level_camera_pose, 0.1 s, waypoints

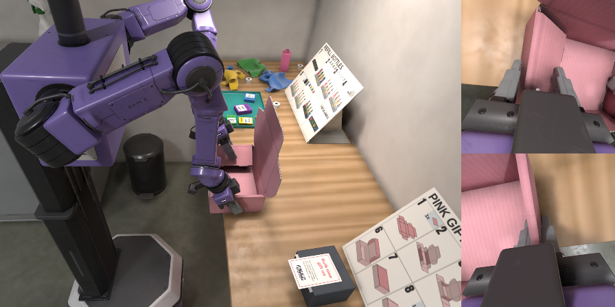R 74 760 603, 48 87 5, 10 0 -100, 13. L 55 724 826, 48 86 -15, 9 -22 -97, 52. Base. Camera 1632, 5 66 75, 100 -7 0
R518690401548587505510500400013 L514681456548586485509478403052 B500500500

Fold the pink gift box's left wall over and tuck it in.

R518691401549587505510500401004 L514684457548586486509479403046
